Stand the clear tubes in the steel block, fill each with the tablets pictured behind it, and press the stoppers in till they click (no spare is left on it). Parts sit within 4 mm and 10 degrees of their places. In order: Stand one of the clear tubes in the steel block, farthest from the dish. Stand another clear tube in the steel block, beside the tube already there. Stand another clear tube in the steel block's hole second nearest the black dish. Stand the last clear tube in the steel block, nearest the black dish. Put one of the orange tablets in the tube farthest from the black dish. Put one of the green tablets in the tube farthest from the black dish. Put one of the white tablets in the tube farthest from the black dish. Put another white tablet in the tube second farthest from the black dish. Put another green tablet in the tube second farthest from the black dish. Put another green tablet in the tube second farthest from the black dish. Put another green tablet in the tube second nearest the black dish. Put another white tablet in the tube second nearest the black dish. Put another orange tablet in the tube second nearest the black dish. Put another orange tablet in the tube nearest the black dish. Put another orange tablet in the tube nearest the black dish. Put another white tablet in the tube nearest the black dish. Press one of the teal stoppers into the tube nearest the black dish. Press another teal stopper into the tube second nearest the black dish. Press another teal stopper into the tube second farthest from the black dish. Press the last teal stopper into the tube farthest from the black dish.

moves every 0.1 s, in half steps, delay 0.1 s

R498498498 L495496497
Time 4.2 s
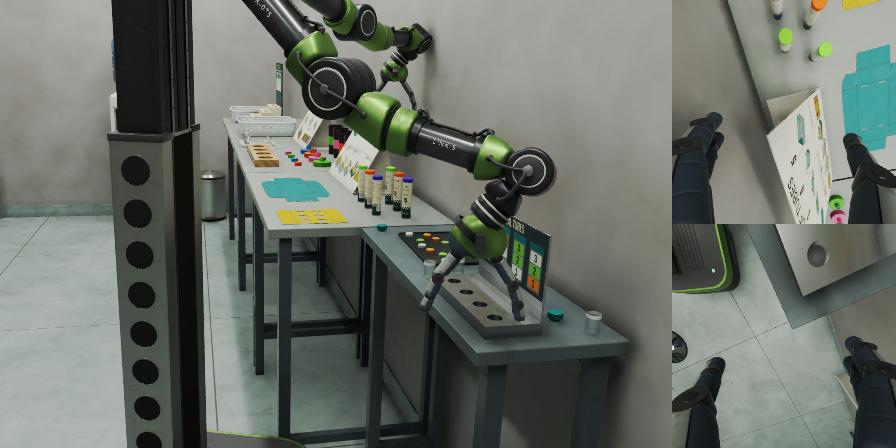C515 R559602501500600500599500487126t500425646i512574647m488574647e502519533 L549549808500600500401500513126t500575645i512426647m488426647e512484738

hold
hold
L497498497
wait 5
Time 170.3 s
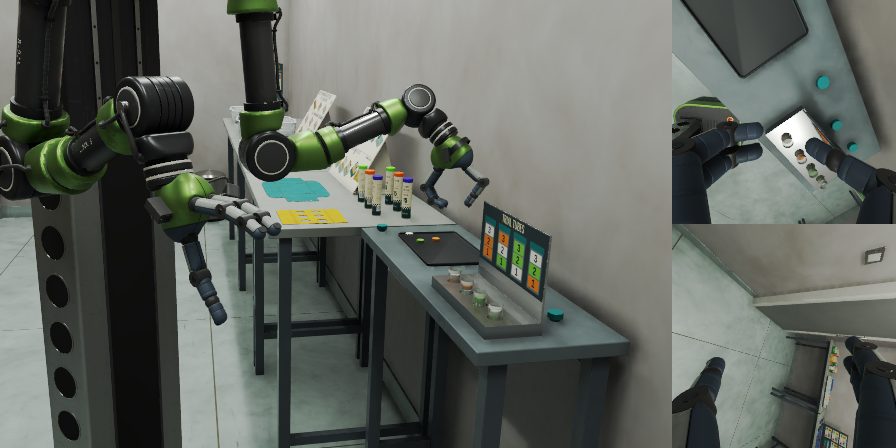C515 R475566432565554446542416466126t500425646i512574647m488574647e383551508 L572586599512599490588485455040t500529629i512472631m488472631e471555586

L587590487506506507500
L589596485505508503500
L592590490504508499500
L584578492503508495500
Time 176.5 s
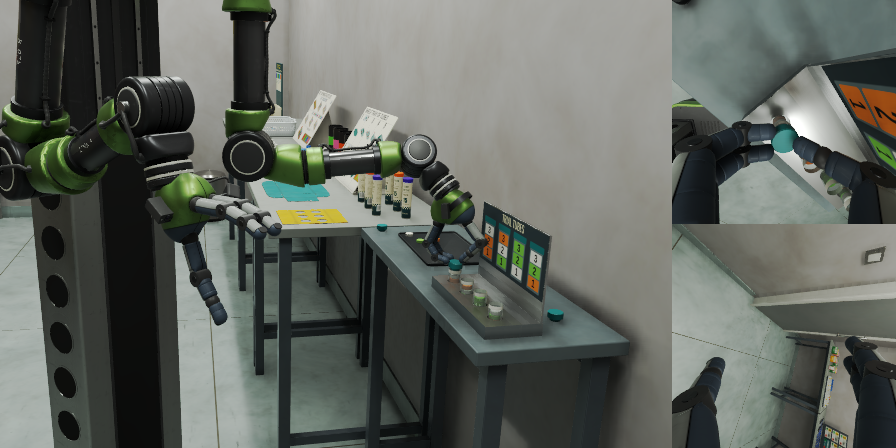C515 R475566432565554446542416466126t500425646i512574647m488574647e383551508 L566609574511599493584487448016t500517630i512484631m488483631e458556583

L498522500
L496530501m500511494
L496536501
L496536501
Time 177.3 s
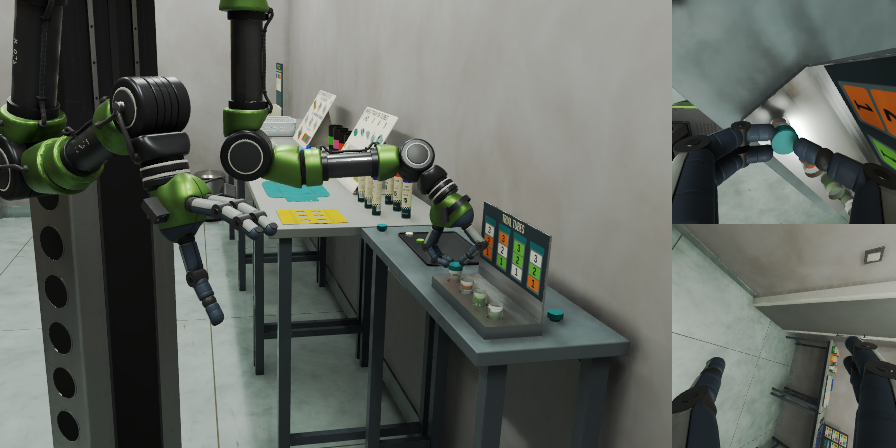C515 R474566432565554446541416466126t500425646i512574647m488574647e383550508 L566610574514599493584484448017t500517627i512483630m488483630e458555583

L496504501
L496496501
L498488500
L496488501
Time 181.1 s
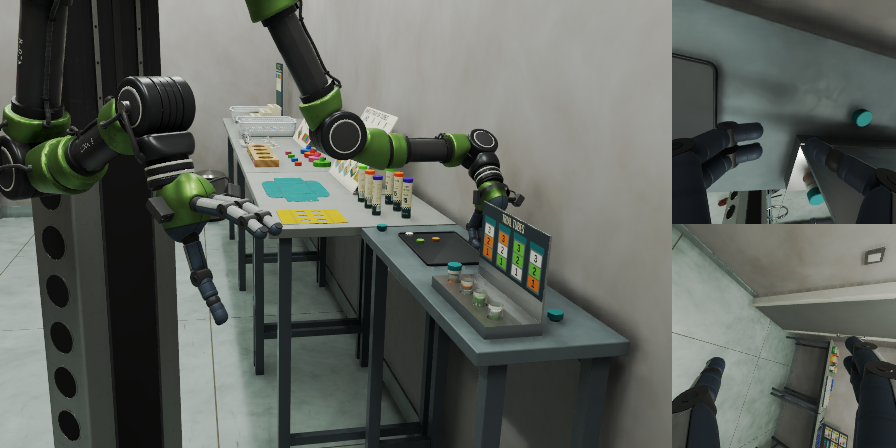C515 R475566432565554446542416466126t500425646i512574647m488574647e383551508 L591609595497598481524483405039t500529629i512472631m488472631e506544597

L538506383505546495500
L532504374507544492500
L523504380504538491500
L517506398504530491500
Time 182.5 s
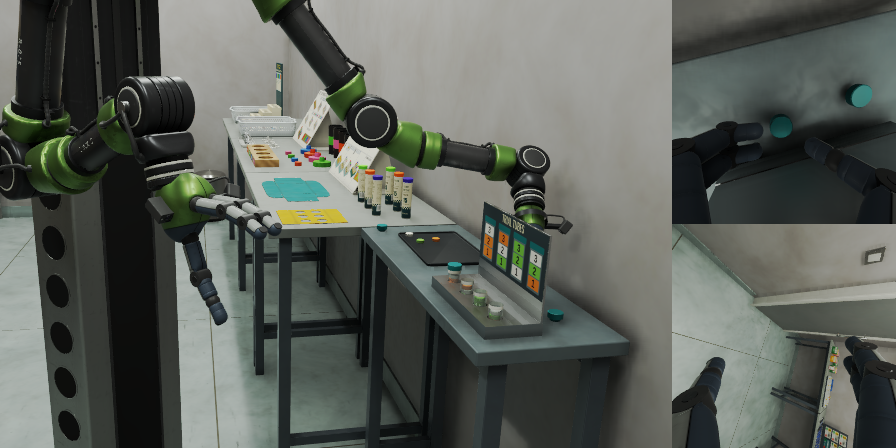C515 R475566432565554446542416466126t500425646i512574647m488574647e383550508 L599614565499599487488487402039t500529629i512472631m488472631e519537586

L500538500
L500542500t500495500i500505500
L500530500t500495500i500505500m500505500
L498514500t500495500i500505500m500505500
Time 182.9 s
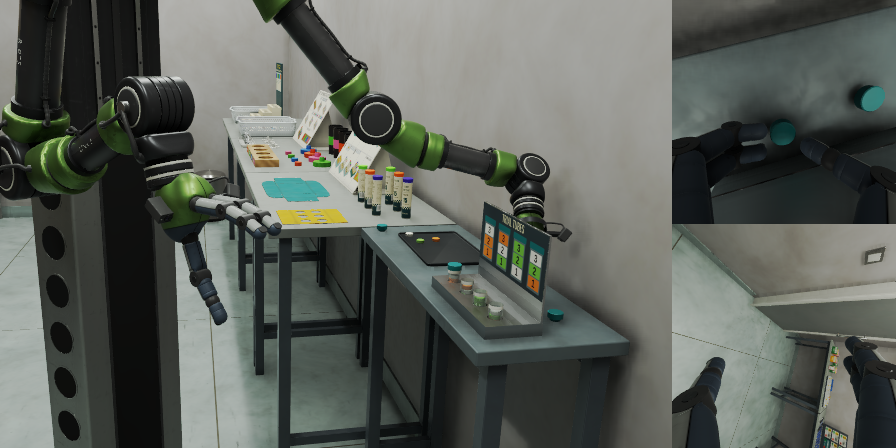C515 R475566432565554446542416466126t500425646i512574647m488574647e383550508 L600619565498599487488487402029t500523629i512477631m488477630e522535586

Lt500495500i500505500m500505500
Lt500495500i500505500m500505500
Lt500495500i500505500m500505500
Lt500495500i500505500m500502500
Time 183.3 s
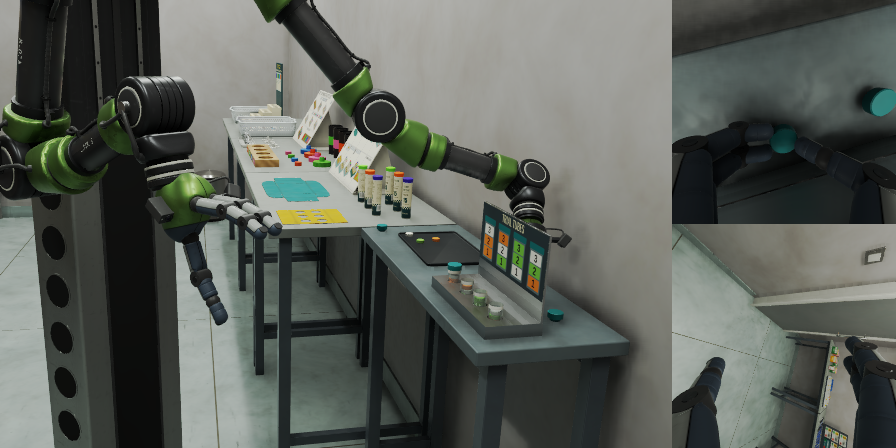C515 R475566432565554446542416466126t500425646i512574647m488574647e383550508 L600621565499599487488487402017t500517629i512483631m488483631e522535586

Lt500499500i500501500
Lt500495497i500504498m500504498
Lt500491494i500507496m500507496
L498490498t500488492i500510495m500510495
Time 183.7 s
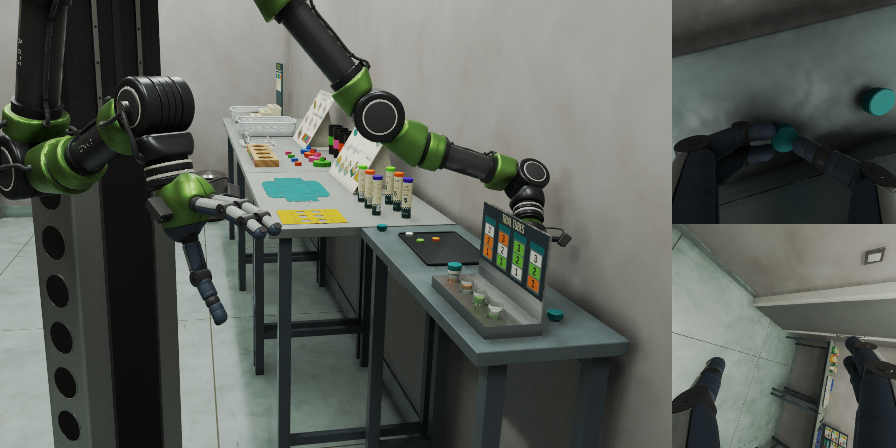C515 R475566432565554446542416466126t500425646i512574647m488574647e383550508 L600620565499599487488487402016t500517630i512483631m488483631e522535586

L496482501500498500500
L494472511500496502500t500487492i500510494
L489468527501490504500
L483468553500482508500
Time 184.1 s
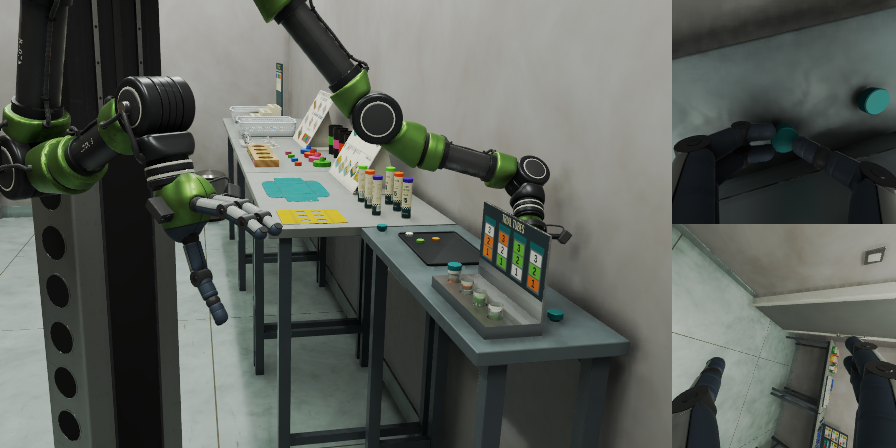C515 R475566432565554446542416466126t500425646i512574647m488574647e383550508 L599618566498599487489487401016t500517629i512483631m488483631e520537586

L478472576498472511500
L470476599496464511500
L468476609494460511500
L463478610493458508500
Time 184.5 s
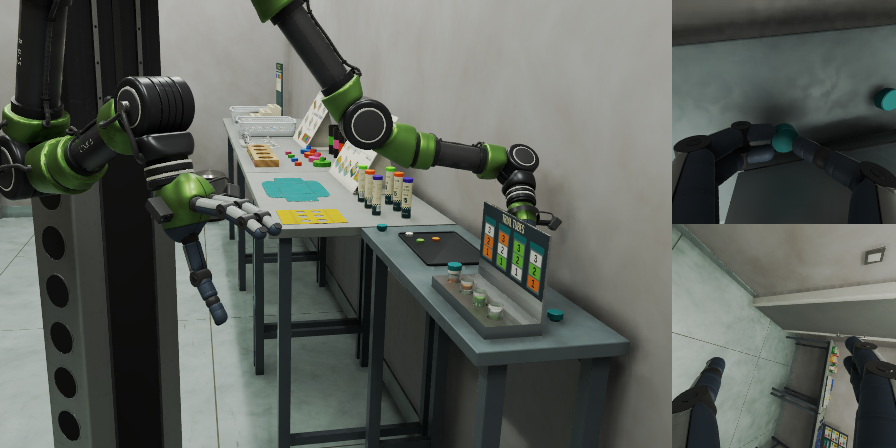C515 R475566432565554446542416466126t500425646i512574647m488574647e383550508 L596613579495599485506485401016t500517629i512483631m488483631e513541592

L462476607493458506500
L451476597494458501500
L441474585496458499500
L422476566497458495500
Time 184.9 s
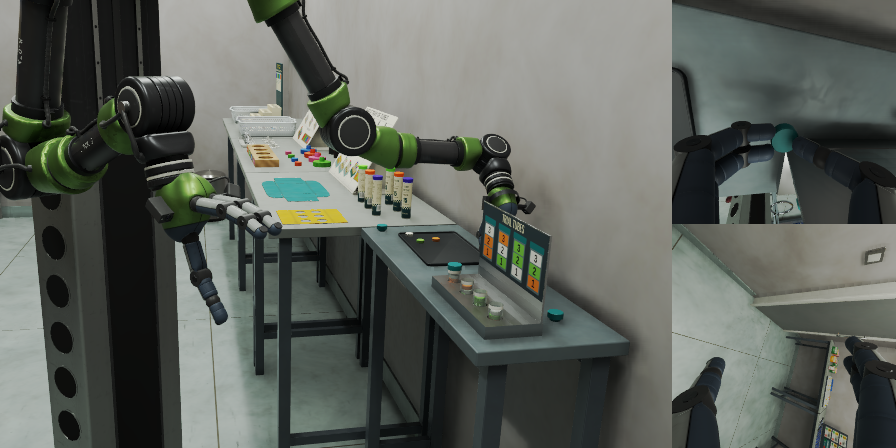C515 R475566432565554446542416466126t500425646i512574647m488574647e383550508 L589609597496598480531482407016t500517629i512483631m488483631e503546597

L408476549497460495500
L401476524499462494500
L402476499501464494500
L413478459505464495500
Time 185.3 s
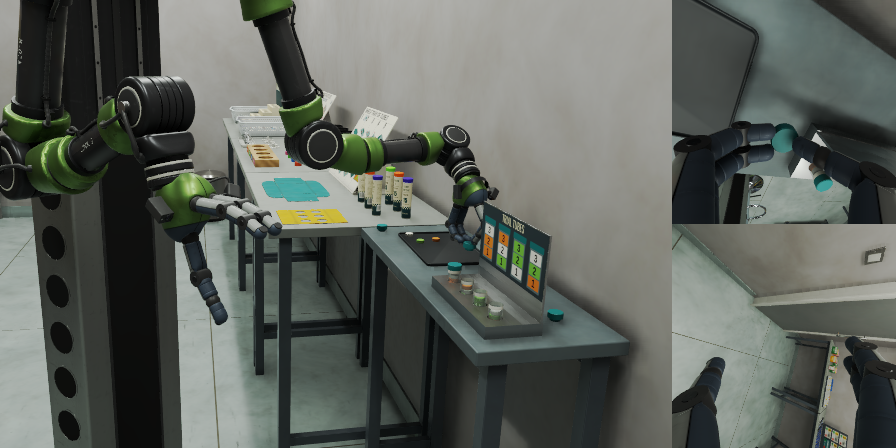C515 R475566432565554446542416466126t500425646i512574647m488574647e383551508 L574606604505597478551479417016t500517629i512483631m488483631e482553592

L429480425507466496500
L452482394508470500500
L475484376509472502500
L494488368509474502500
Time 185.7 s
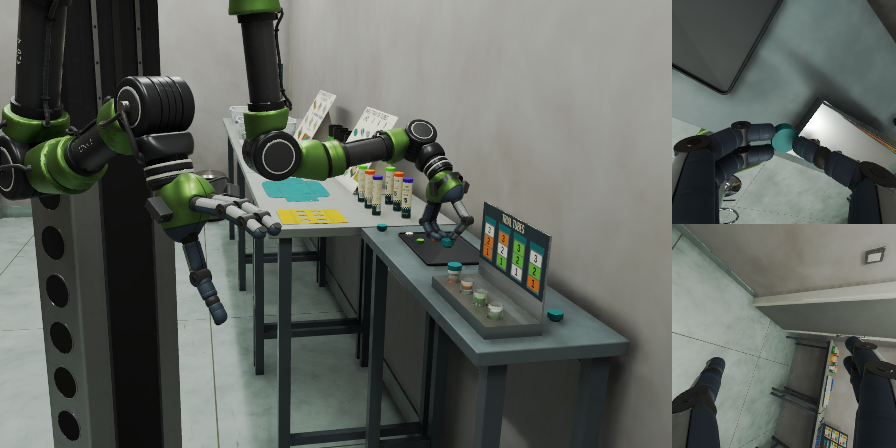C515 R475566432565554446542416466126t500425646i512574647m488574647e383551507 L564602592510598484566481428016t500517629i512483631m488483631e464556583

L502492369507474503500
L507494374506476501500
L509496379504476501500
L512498395504478499500
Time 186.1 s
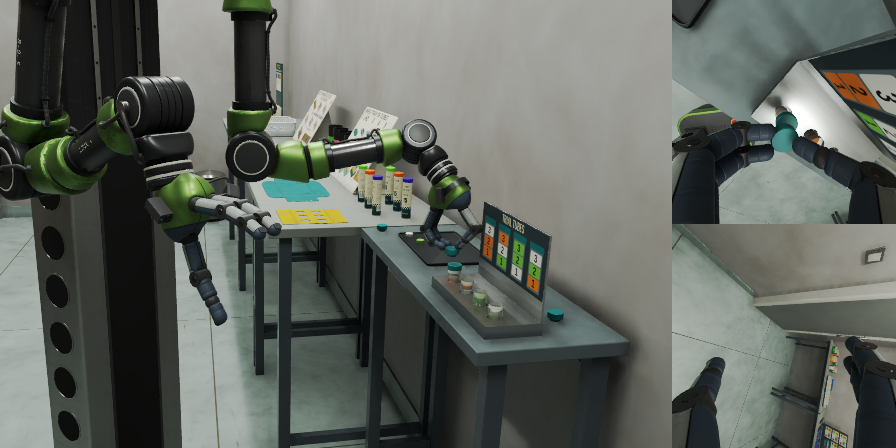C515 R475566432565554446542416466126t500425646i512574647m488574647e383551507 L564601570510599490577486438016t500517629i512483631m488483631e459556583

L510502412502480500500
L507508437500484500500
L505510458
L502508479500494500500
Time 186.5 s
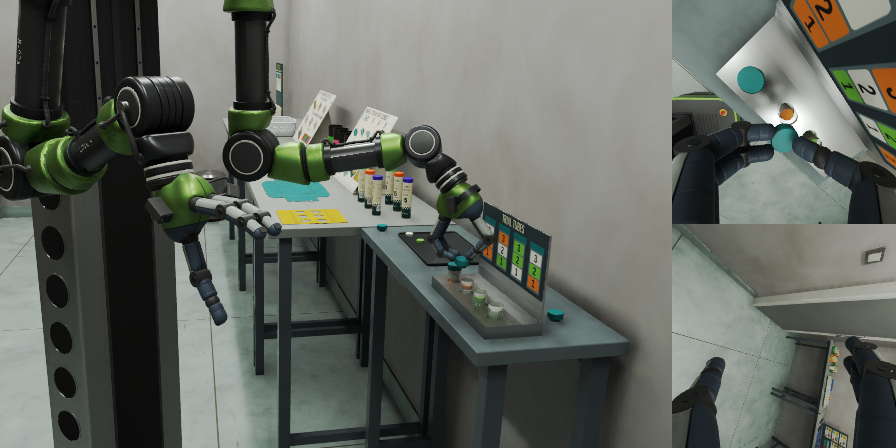C515 R475567432565554446542416466126t500425646i512574647m488574647e383551508 L566602556511599493583487446016t500517629i512483631m488483631e461556583

L500504492500498498500
hold
hold
hold
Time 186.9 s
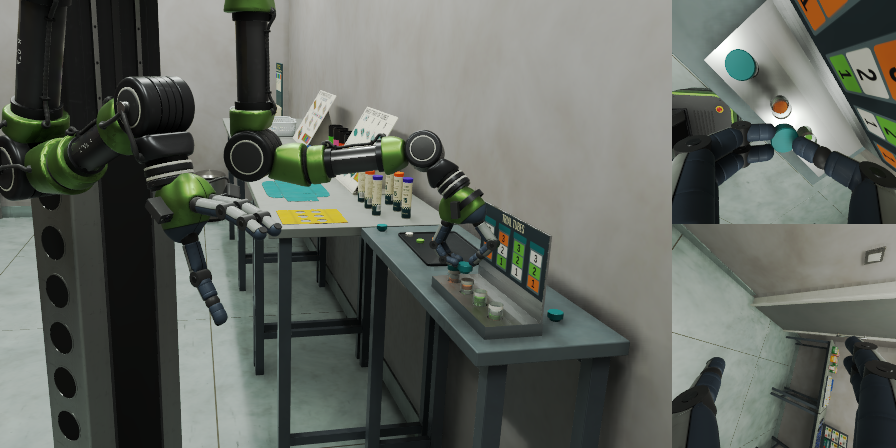C515 R475566432565554446542416466126t500425646i512574647m488574647e383551508 L566603554511599493584487448016t500517629i512483631m488483631e461556583

hold
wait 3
L505508513
L511516524
L514524528
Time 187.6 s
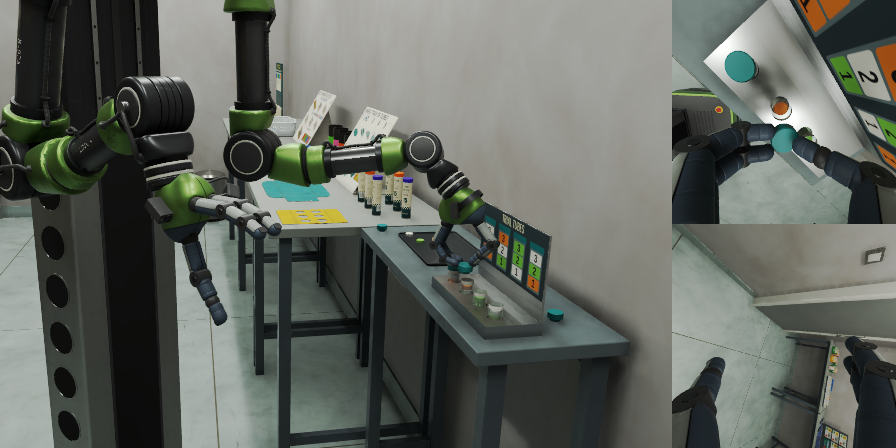C515 R475566432565554446542416466126t500425646i512574647m488574647e383551508 L567604555511599493584487448016t500517629i512483631m488483631e461556583

L511522522
L505520513500500502500
L501514506
L500512502
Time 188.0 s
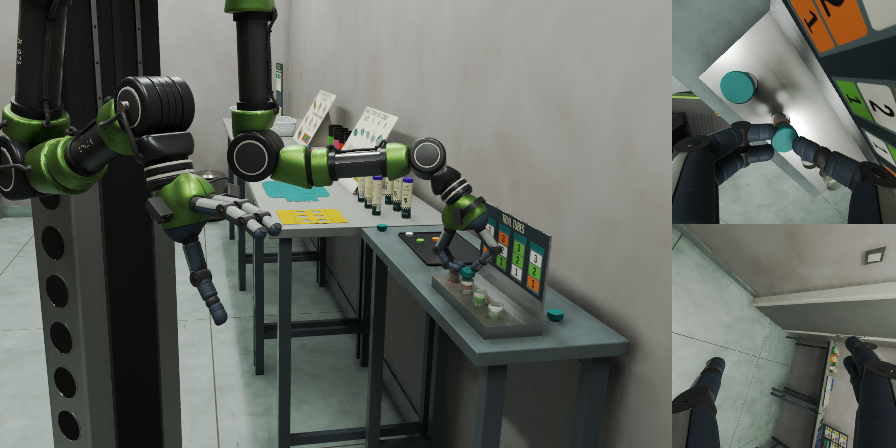C515 R475566432565554446542416466126t500425646i512574647m488574647e383551508 L569608558511599493584487448016t500517629i512483631m488483631e462556583

L500512500
L498516500
L498522500
L496530501
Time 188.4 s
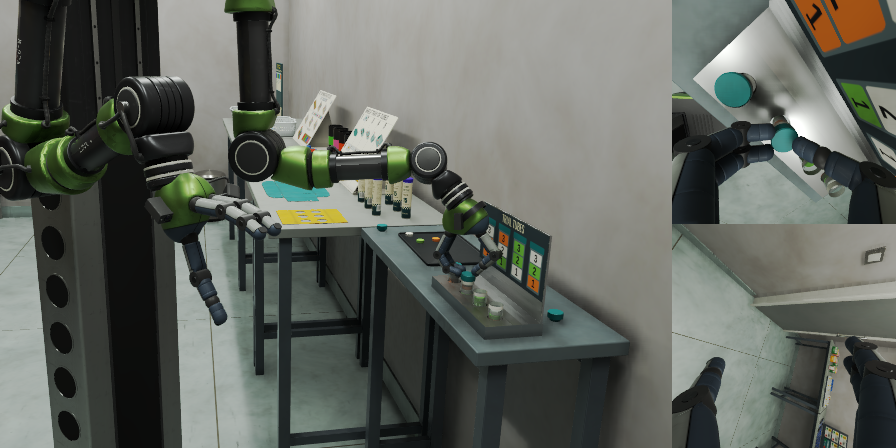C515 R475566432565554446542416466126t500425646i512574647m488574647e383550508 L569610558511599493584487448016t500517629i512483631m488483631e463556583

L496536501
hold
L495534503
L497534503501500504500
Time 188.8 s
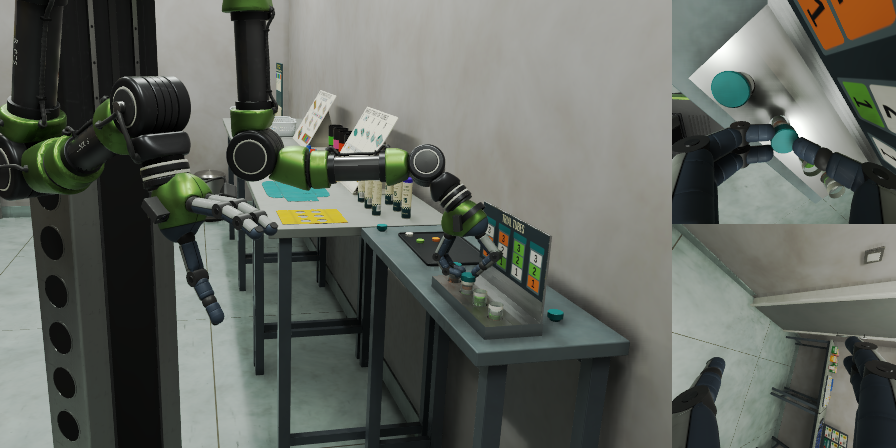C515 R474566432565554446541416466126t500425646i512574647m488574647e383550508 L569610558513599493584485448016t500517627i512483630m488483630e463556583

L497532503
L497518503
L497504503
L496494501
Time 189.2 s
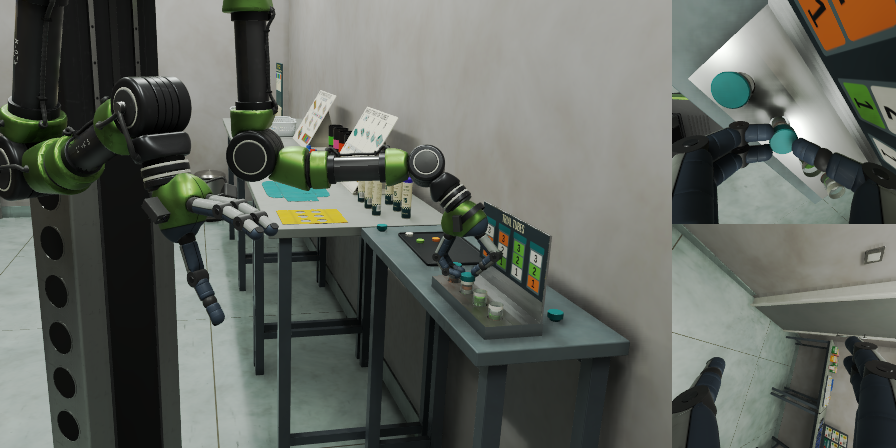C515 R474567432565554446542416466126t500425646i512574647m488574647e383551508 L569610558512599493584486448017t500516627i512482630m488482631e462556583

L496488501
L496488501
hold
hold
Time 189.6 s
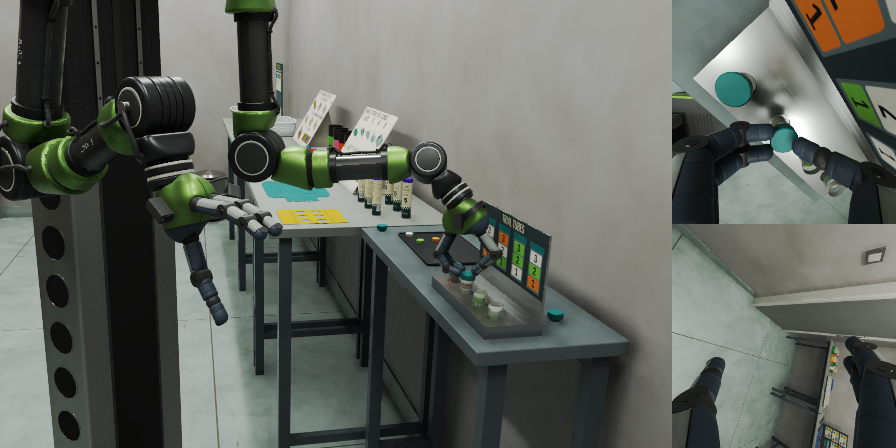C515 R475566432565554446542416466126t500425646i512574647m488574647e383551507 L569609558511599493584487448016t500516628i512483630m488483631e462556583

L498496500
hold
hold
L498504500
L498508500
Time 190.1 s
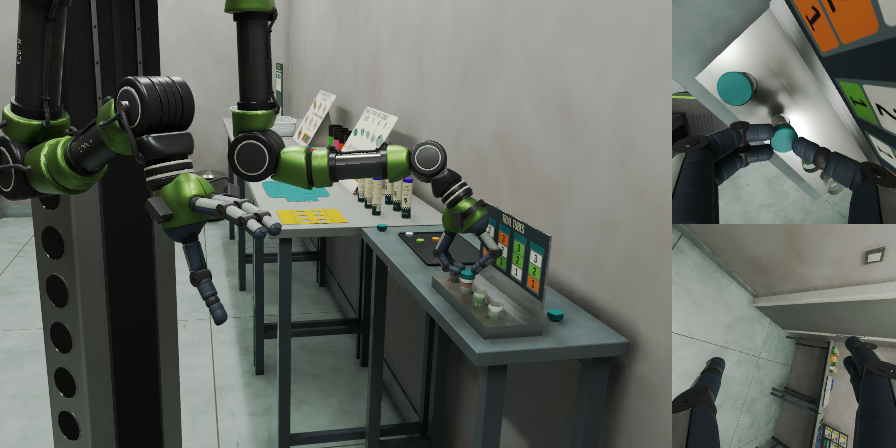C515 R475566432565554446542416466126t500425646i512574647m488574647e383551508 L569609558511599493584487448016t500516628i512483630m488483631e462556583

L498510500
hold
hold
Lt500487492i500510496
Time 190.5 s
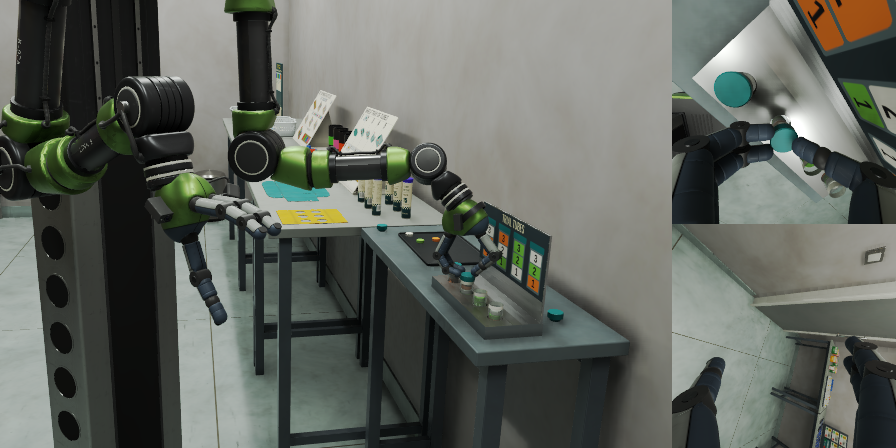C515 R475566432565554446542416466126t500425646i512574647m488574647e383551508 L569610558511599493584487448016t500516628i512483630m488483631e463556583

hold
hold
L498496500t500493496i500505498m500505497
L498492500t500500501i500501500m500501500
L498480500t500502500i500499500m500498500
